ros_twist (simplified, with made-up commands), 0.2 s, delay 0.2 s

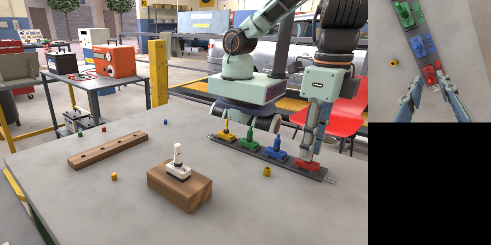R 394 412 943, 0 0 -100, -99 11 0, 34. Base. Camera 917 512 1201, -67 -63 -39, -68 73 -1

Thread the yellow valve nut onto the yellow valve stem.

twist: {linear: {x: 0.001, y: 0.000, z: 0.075}, angular: {x: 0.00, y: 0.00, z: 0.05}}
gripper: {position: 0.034}
cmd_vel: {linear: {x: 0.000, y: 0.000}, angular: {z: 0.00}}
